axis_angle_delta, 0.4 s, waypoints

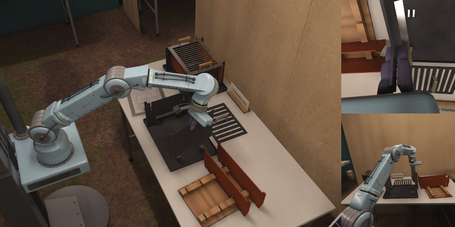R 605 -273 230, -34 -7 -94, -20 98 0, 3. Base. Camera 161 -1140 1300, 27 65 -72, 91 -40 -2

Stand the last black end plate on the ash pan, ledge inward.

position: 1.2 2.6 -4.5; rotation: 0.01 0.02 -1.00 10.5; gripper: 0.0
